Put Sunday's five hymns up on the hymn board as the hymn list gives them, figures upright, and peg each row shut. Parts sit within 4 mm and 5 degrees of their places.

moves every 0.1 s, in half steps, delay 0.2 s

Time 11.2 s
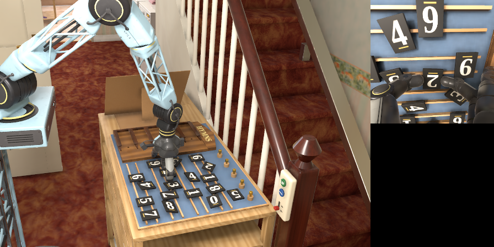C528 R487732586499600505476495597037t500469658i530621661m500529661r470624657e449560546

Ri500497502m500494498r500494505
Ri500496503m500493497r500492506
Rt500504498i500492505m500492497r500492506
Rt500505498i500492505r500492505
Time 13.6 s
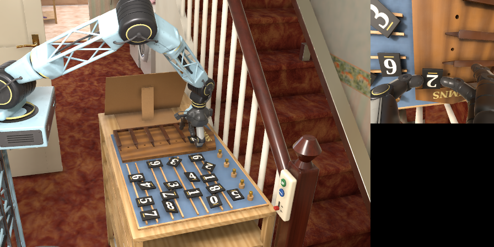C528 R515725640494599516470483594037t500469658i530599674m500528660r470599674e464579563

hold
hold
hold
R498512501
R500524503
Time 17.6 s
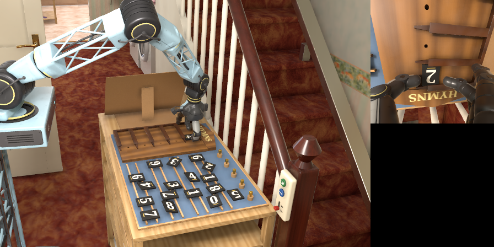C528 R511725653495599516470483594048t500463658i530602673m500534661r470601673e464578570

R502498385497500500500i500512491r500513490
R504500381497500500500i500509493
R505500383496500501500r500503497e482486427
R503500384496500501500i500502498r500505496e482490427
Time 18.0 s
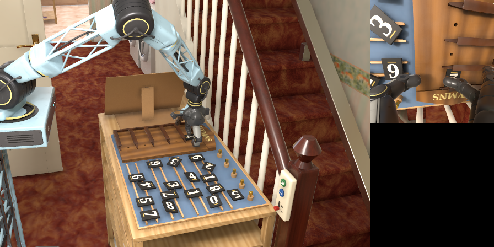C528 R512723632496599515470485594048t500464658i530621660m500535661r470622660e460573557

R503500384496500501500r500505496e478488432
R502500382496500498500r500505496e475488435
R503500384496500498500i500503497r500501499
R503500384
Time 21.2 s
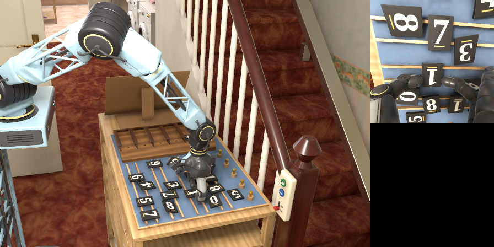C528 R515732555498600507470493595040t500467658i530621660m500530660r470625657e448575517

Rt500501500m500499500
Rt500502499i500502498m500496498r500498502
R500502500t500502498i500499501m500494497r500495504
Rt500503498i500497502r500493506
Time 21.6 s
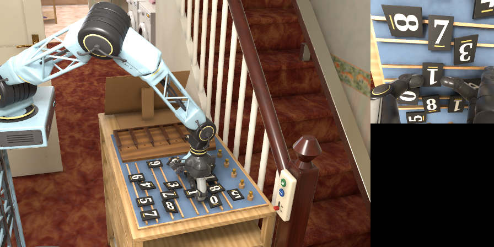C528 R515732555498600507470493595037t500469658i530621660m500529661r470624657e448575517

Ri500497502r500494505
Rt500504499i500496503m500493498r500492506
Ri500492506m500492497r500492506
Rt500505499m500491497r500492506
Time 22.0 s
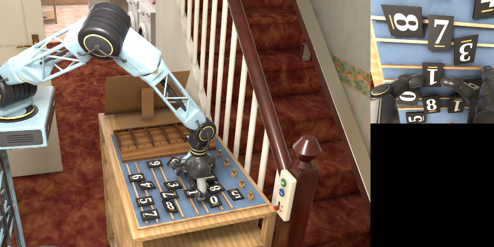C528 R515732555498600507470493595037t500468658i530617663m500528660r470617664e448575517

Rt500505498i500492505r500492505
R500498500i500493504m500492497r500493505
R500496500t500504499i500493504
R500484503i500492505m500493497r500493504
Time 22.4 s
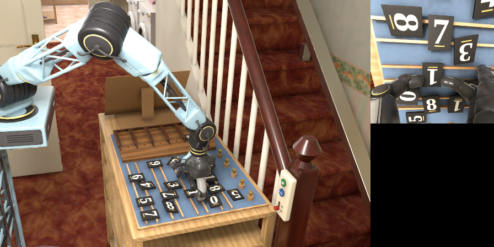C528 R515732555498600507470493595037t500468658i530608670m500528660r470610669e448575517

R500466510i500492504r500498501
R501456533502500499500i500495503
R503460564503500500500i500498501r500498501
R505474594i500498501m500494498r500497501
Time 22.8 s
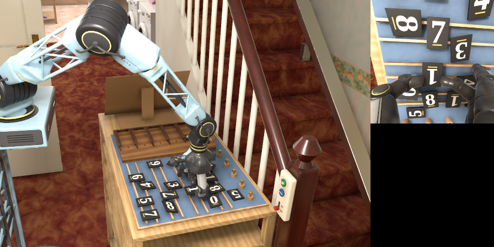C528 R515727557498600507470493595037t500468658i530600674m500528660r470605672e447573517

R505488614503498503500i500499500r500497501
R504498623504498502500r500498501
R504500623504500502500r500497501e531512554
R504500623506500501500i500501499
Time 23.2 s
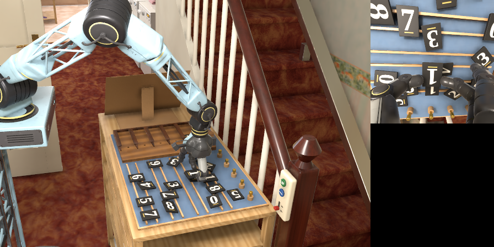C528 R516723576497600509469491595037t500468658i530598675m500528660r470602673e449570526

R504500623
R507498623506500501500t500503499i500501499
R506500624
R506500621504500502500
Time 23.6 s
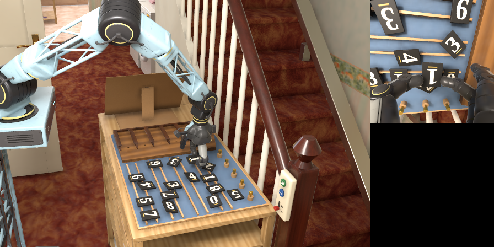C528 R517723604496599512470487594037t500468658i530598674m500528660r470599674e457573542

R504500623504500502500
R505500614504500499500
R503504598504500499500
R503506573504500499500
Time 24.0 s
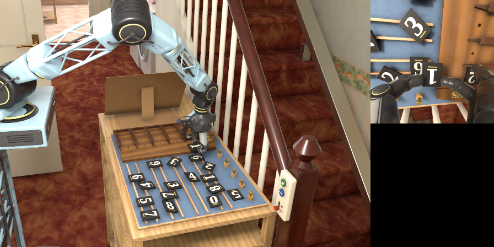C528 R518723629495599514470485594036t500468658i530599674m500528660r470599674e462577557

R504510549
R501508527503500500500
hold
hold
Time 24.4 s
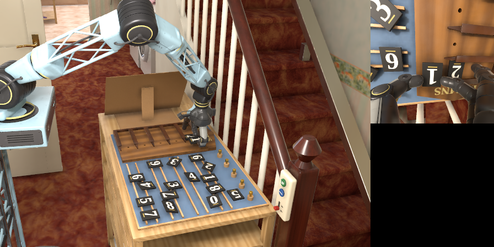C528 R518725641495599516470483594036t500468658i530599674m500528660r470599674e465580564

hold
R500500500
R500504500e503506495
R500514503e506512498
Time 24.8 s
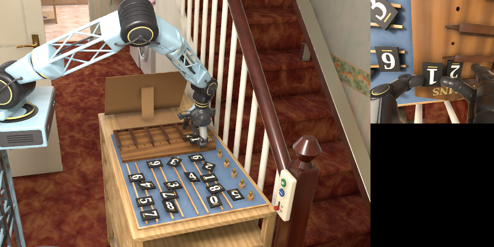C528 R518725641495598516470483594036t500468658i530599674m500528660r470599674e465580563

R498524504
R499524506
R500516503t500503499i500501500m500496499
R500508500t500501500i500501500m500499500
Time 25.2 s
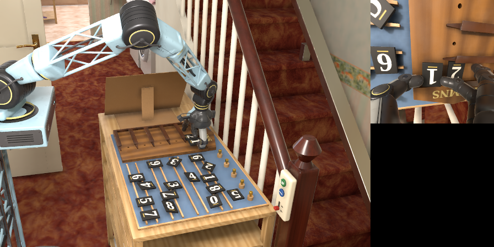C528 R518729642494598517470483594036t500468658i530599674m500528660r470599674e467583564

Rt500499500i500499500m500501500
Ri500499500
Rt500498500m500501500
Rt500498500m500502500
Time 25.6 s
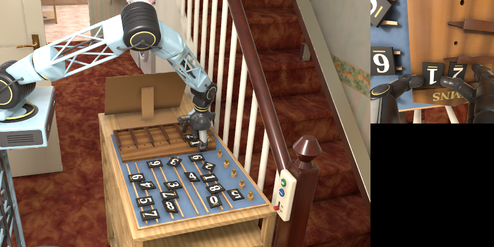C528 R518729642495598517470482594037t500468658i530599674m500528661r470600674e467584564

Rt500496500m500504500
Rt500496500
Rt500496500
Rt500497500
Rr500499501
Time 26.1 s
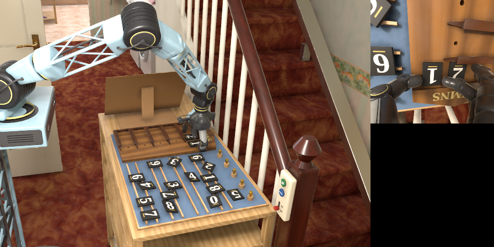C528 R518729642495598517470482594045t500464658i530599674m500532661r470600674e467584564

R498500504t500498501
R496500508
R490500513
R485500517r500499500
R482500525
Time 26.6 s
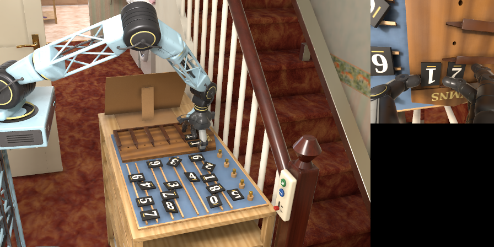C528 R518729643495598517470482594047t500462658i530599674m500533661r470599674e467583564

R481500531r500499500
R482500538t500501500
R484500544
R487500541
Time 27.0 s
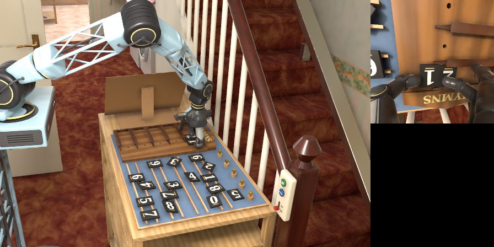C528 R514729648495598517470482594047t500462659i530599674m500533661r470598674e466582568

R489500534
R492500522t500501500
R496500514
R498500507
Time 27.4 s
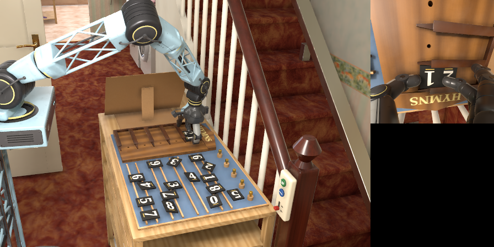C528 R511729656494598517470483594047t500463659i530599674m500533661r470598674e466582575

Rr500501500
hold
R500500500
Rt500498501i500506497m500503501r500506497
R500490500t500495506i500516491m500506506r500515491
R501478494i500519489m500506506r500516490
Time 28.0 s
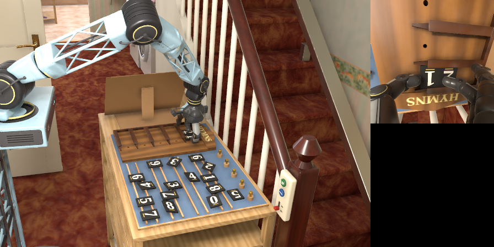C528 R511729657494598517470482594046t500463659i530599674m500533661r470600674e466582575

R500468472498498501500i500517488r500516489
R500468446497496503500t500499502i500511491r500512491
R499478416497496505500r500508493
R501488396495496507500i500505496r500505496e490490428
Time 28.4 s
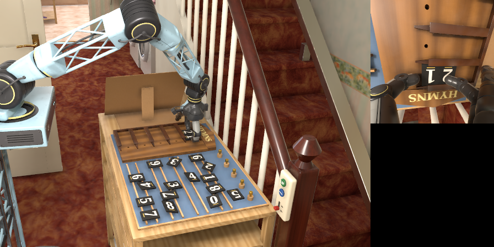C528 R511725653494599516469483594057t500458664i530619662m500539666r470617663e464578571

R500496386494494508500e492496427
R499500385492492509500e491498432
R500500386492494509500e491498438
R499500385491494508500e489498442
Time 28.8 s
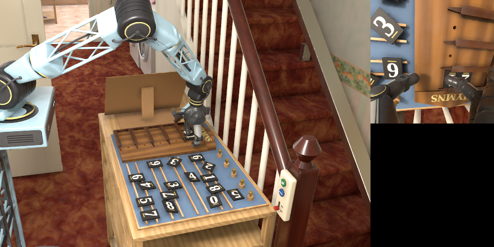C528 R511722633490599512466485593057t500459665i530625657m500539667r470625657e462576557

R499500385489494509500
R497500386489492509500
R500500386492494509500
R499500388491494508500
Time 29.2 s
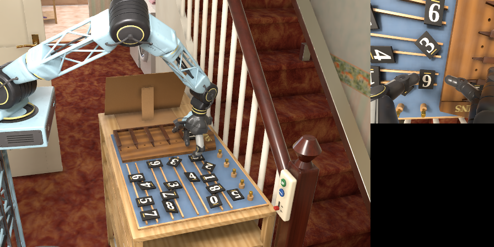C528 R511722609484599506462489592057t500459665i530625657m500539667r470624657e460575545

R500502399491494508500
R500504418491494508500
R500510440492496506500
R500512462e503512487
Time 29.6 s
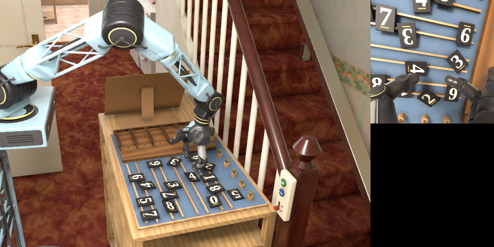C528 R510722589480598500459491591057t500459665i530625657m500539667r470624657e458575538

R500508482497498503500e504510492
R501502494
hold
hold
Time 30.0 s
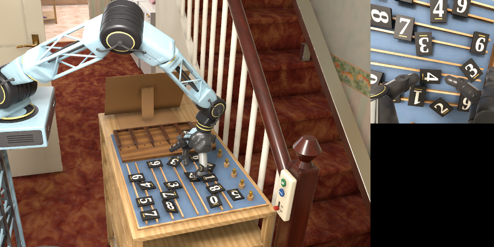C528 R510724580476597497457493590057t500459665i530625657m500539667r470624657e458577535

R498514501499504498500
R498526501497506500500
R498532501
R501526502
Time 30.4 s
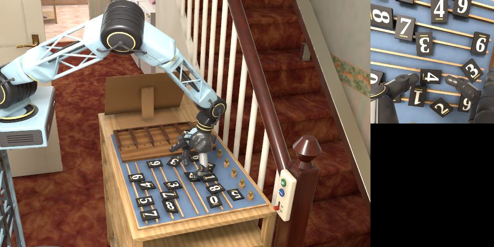C528 R510726580476597496458494591057t500459665i530625657m500539667r470624657e459579536

R498518501
R498512501t500502497m500498497
R498510501t500505493m500495493
Rt500505494m500495494
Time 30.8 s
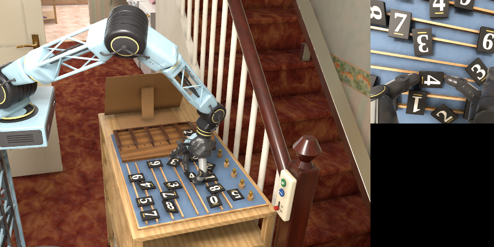C528 R510730580476597495459494591057t500459664i530625657m500539667r470624657e460581537

R499506498m500495496
R499502498t500500501m500499500
R500502500t500499505i500498502m500496500r500499501
R500502500t500500505i500495505m500495499r500496504
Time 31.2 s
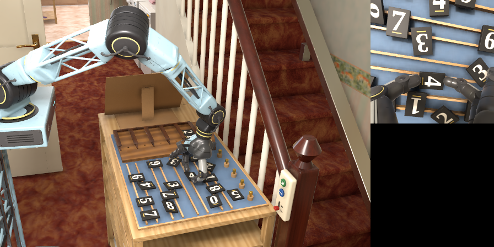C528 R510732581476597495459494591049t500463658i530625657m500535661r470624657e461581537

Rt500502503i500493506m500494498r500494505
Rt500503500i500494505m500494497r500493505
Ri500495504r500495504
Ri500495504r500493505
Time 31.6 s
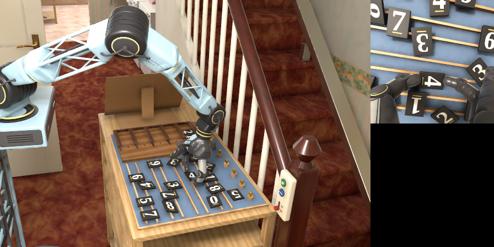C528 R510731581476597495459494591050t500462661i530620661m500535661r470620661e461581537

Rr500492505
R500500500
R498494501r500495503
R498478501
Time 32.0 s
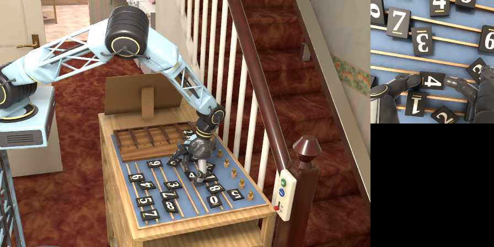C528 R510732581476597495459495591050t500462661i530615666m500535661r470611667e461581537

R499460508502504499500
R504458540503520497500t500505498i500499500m500494499r500498501
R508466573503538495500t500506497i500498501m500493498r500496503
R514482602504560492500i500496503m500492498r500493504
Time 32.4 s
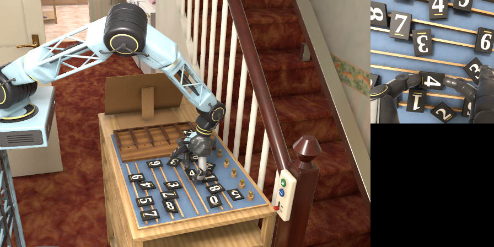C528 R510726582477597496461494592049t500461662i530614666m500534660r470608669e458577538

R513492611504578489500t500506497i500492505r500492504e502480553
R512496609503586487500
R511498602501586486500i500495503r500494503
R510498595501580486500i500495503r500496502
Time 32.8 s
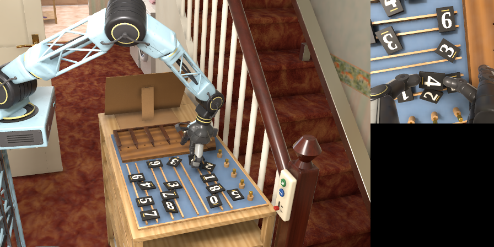C528 R513723602483598507505494600049t500462661i530608670m500534661r470601673e459572550

R508498586500574487500i500494503r500496502
R508498579498568488500
R505498573497564490500
R506500565495560491500i500497501
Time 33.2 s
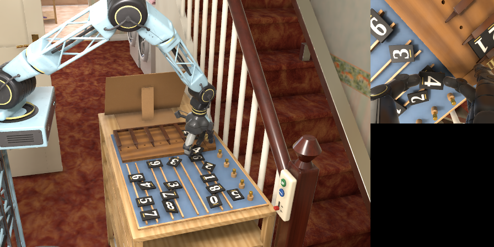C528 R515723621497599512557492582049t500462661i530601674m500534661r470596675e457566569

R505500557495558491500i500497501
R506504549494556492500
R503508542495552494500t500506497i500497501
R503508529496538495500
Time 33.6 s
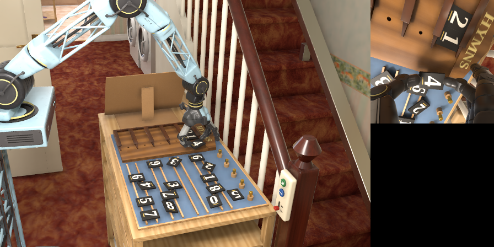C528 R516723633506599508586491550049t500462661i530597675m500534661r470595676e452562591

R502504512497518497500
hold
hold
hold
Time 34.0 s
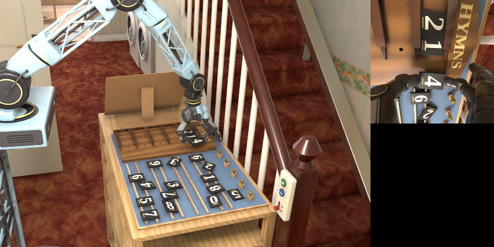C528 R517725638510599504595490530049t500462660i530594676m500535661r470595676e450563600

R497514503500496500500
R494526502500494500500
R496528501
R498520501
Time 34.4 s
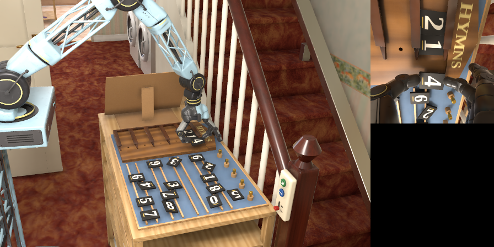C528 R517725638510599503594489531049t500462660i530594676m500535661r470595676e450563601

R500510500
R500506500t500505498m500493498
R500500500t500501500m500498500
R500498500t500499501m500500501
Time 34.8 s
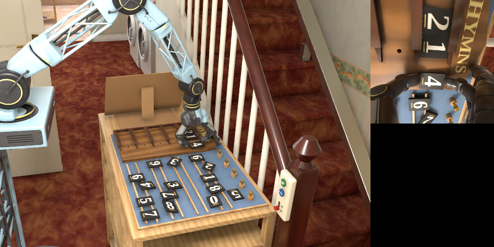C528 R516730639510599504594489533049t500462660i530595676m500535661r470595676e452566602

R500498500m500501501
Rt500498502m500501502
Rt500498503m500502503
Rt500498503m500503504
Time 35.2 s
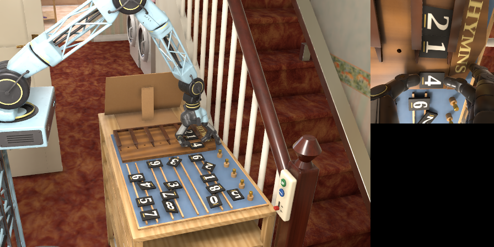C528 R516729639510599504594489533050t500462660i530595676m500535662r470595676e452565602

Rt500499503
R500498500t500499502
R500492500
R499484498500496500500
R499476498500482500500i500505498m500500501r500505498
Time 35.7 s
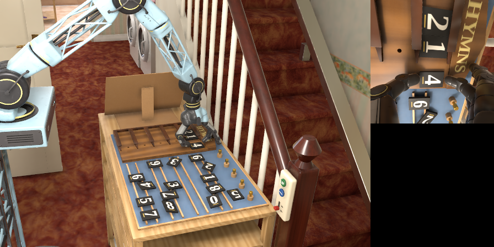C528 R516729639510599504594489533055t500461664i530594676m500539666r470595676e452565601

R499476496499464498500t500502497i500530481m500498497r500530481
R502484493500444497500t500506493m500495494
R502494493502428499500t500505493
R504500492503418500500m500496497
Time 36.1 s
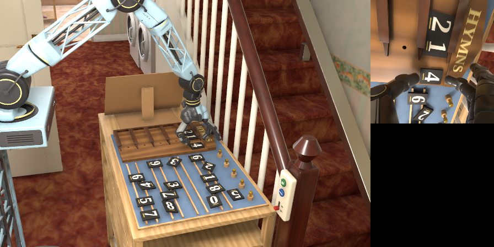C528 R516725638510599505587489549054t500460664i530610668m500537665r470611668e451563595

R504502492504410499500t500501498m500498499
R504502492504408499500e535536394
R504502492504408499500t500497504m500498499e536546396
R505500493504414502500t500500503i500497503m500495498r500498502
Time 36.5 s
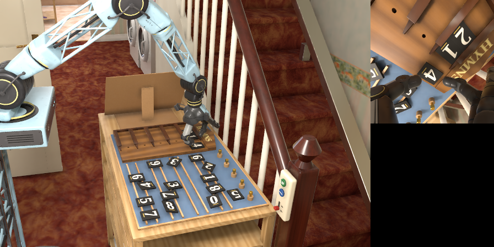C528 R516724637506599512544486589045t500465657i530624657m500533660r470625657e458567577

R505502493504420502500t500501500i500501499m500500499r500500499
R502510496504436502500t500501499i500499500m500499500r500499500
R502518496503452500500t500501499i500501499m500503501r500501498
R502524499501474502500i500504496r500505496
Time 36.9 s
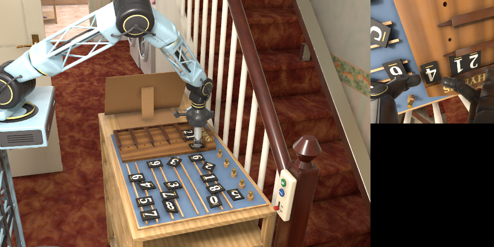C528 R517724636498599516486484598043t500464659i530623658m500530659r470623659e463577561

R501524502501490502500i500503497r500505496
R498520501i500504496
R498512504i500504496r500503497
R494504512i500503497
